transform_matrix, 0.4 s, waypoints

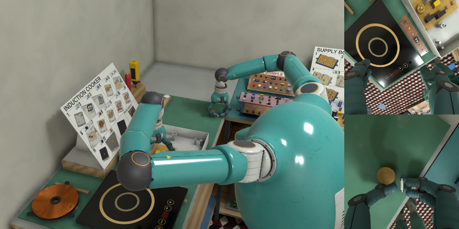R 504 -327 12, 1 0 -100, -59 -81 0, 14, tips 0 -16 130, 12 15 130, -12 15 130. L 346 289 198, 0 -1 -100, -26 -96 1, 126, tips 0 75 145, 12 -74 147, -12 -74 147. Base. Camera -299 902 976, 56 -61 -55, -73 -68 1
right matrix: 0.806 -0.592 0.006 0.504 -0.592 -0.806 0.001 -0.327 0.004 -0.004 -1.000 0.012; gripper: 0.014; thumb: 0.000 -0.016 0.130; index: 0.012 0.015 0.130; middle: -0.012 0.015 0.130
left matrix: 0.965 -0.263 -0.004 0.346 -0.263 -0.965 -0.007 0.289 -0.002 0.008 -1.000 0.198; gripper: 0.126; thumb: 0.000 0.075 0.145; index: 0.012 -0.074 0.147; middle: -0.012 -0.074 0.147
base: 0.000 0.000 0.000

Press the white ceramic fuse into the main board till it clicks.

right matrix: 0.806 -0.592 0.006 0.504 -0.592 -0.806 0.000 -0.327 0.004 -0.004 -1.000 0.006; middle: -0.012 0.015 0.131
left matrix: 0.968 -0.253 -0.005 0.346 -0.253 -0.968 -0.003 0.289 -0.004 0.005 -1.000 0.198
